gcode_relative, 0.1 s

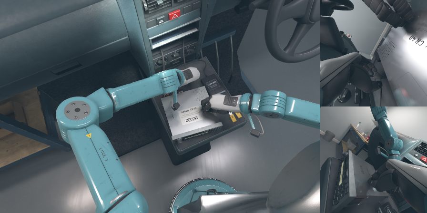R 435 49 64, 15 37 -92, 32 86 40, 0, tips 14 48 122, 21 51 126, 7 50 124. L 580 110 39, 36 9 -93, -42 90 -7, 30, tips 15 -25 124, 21 -69 125, 4 -69 126. Base. Camera 159 179 804, 38 5 -93, -4 -100 -7

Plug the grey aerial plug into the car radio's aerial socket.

T2 G91 G1 X0.0 Y0.0 Z0.0 A0.0 B0.0 C0.0 S30.4
